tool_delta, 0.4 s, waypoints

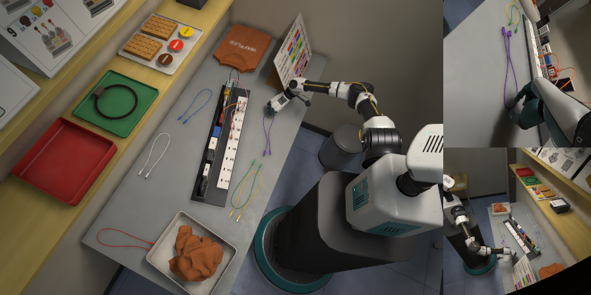R 312 1326 901, -24 94 23, -72 -1 -70, 12, tips 15 27 124, 16 66 125, 6 44 74, -10 40 66, -22 39 59. Base. Camera 1352, 2 89 45, 100 -2 0

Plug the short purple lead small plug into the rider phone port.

R510540441495545529497t500500500i500500500m500500498r500501500l500499500 B500500500
